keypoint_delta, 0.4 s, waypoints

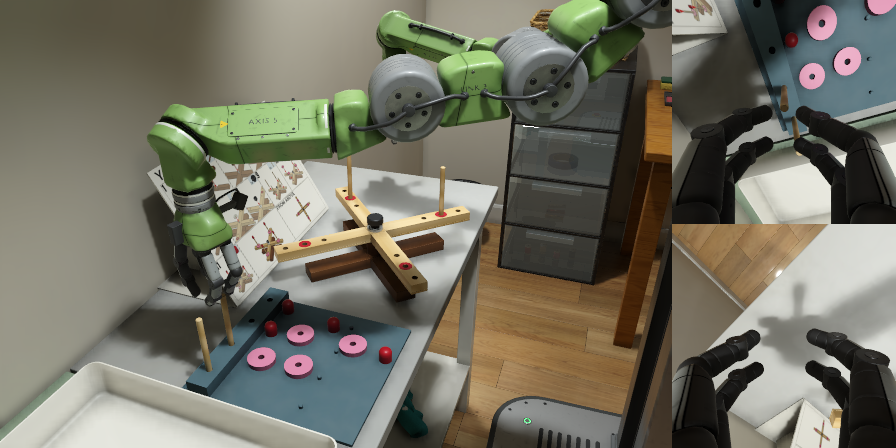R 120 563 1438, 0 100 0, 42 0 -91, 45, tips 19 -30 147, 18 30 147, -18 30 146, -18 -30 146. L -225 549 778, 0 100 0, 73 0 -69, 22, tips 19 19 146, 18 -19 146, -18 -19 146, -18 18 146. Base. Camera 703, -3 49 87, 100 5 0

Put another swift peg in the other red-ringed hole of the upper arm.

R500500500498500504502500496i500500500m500500500r500499500 L500534499502499498496499504t500499500i500499500m500500500r500500500 B500500500
